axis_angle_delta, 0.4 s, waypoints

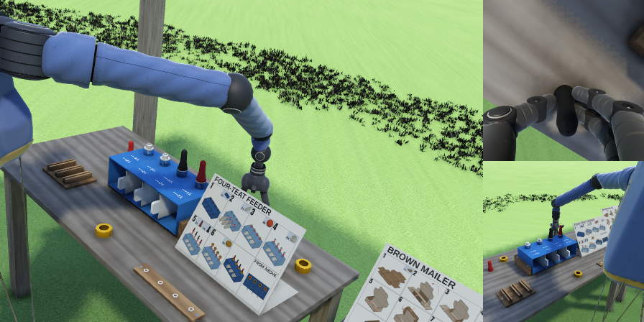R 751 -735 30, 0 0 -100, -11 99 0, 20, tips 0 -22 176, 15 22 178, -15 20 178. Base. Camera -1003 -1114 1093, 88 22 -43, 31 -94 14

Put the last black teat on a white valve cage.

position: -0.2 3.1 7.9; gripper: 0.5; thumb: 0.0 0.5 -0.1; index: 0.0 -0.4 -0.2; middle: 0.0 -0.3 -0.1
